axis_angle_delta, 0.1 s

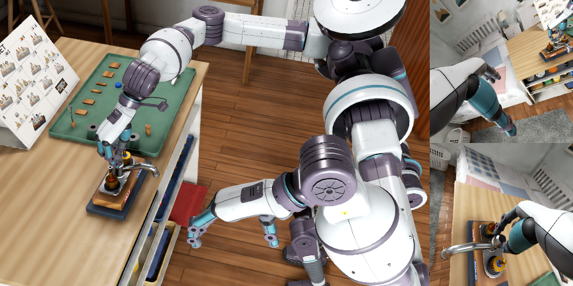R 788 257 976, 0 0 -100, 70 72 0, 0, tips 5 45 153, 40 72 154, 9 56 88. L 451 679 1229, 1 0 -100, -100 0 -1, 119, tips 21 14 152, 30 -130 154, 6 -130 154. Camera 505 1171 1927, 0 -73 -68, -100 -6 6

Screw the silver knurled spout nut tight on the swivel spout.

right position: 0.0 0.0 0.0; thumb: 1.1 0.6 0.0; index: -0.4 -0.7 -0.2; middle: 0.0 0.0 0.0
left position: 0.0 0.0 0.0; rotation: -0.04 0.00 -1.00 0.1
